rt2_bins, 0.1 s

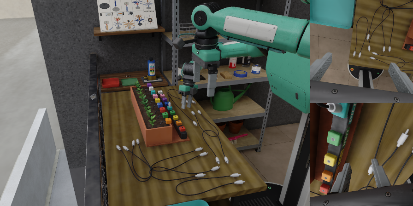R 489 -319 914, 14 15 -98, -84 -50 -20, 40. L 609 186 1258, 0 0 -100, 0 -100 0, 110. Base. Camera 902 882 1569, -17 -88 -45, -98 20 -2

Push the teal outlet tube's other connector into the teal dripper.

0 124 133 126 140 137 122 163 128 128 128 128 128 128 0 128 128 128
